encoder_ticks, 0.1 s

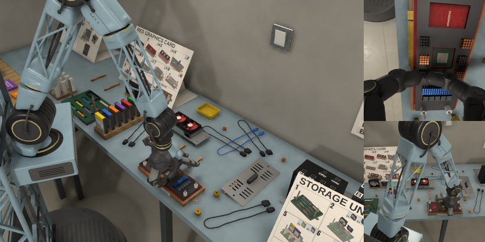R joints 12 22 -15 136 25 21 -76, 477 -180 37, 7 3 -100, 89 46 7, 6, tips 0 -17 159, 30 125 157, 0 13 161, -30 123 158. Torso joints 436. Base. Camera 275 -1038 983, 23 76 -61, 96 -28 0
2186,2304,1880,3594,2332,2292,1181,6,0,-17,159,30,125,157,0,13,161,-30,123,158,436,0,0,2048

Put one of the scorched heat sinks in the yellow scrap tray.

2185,2303,1880,3594,2332,2292,1182,0,0,-15,157,30,119,162,0,8,158,-30,119,162,436,0,0,2048
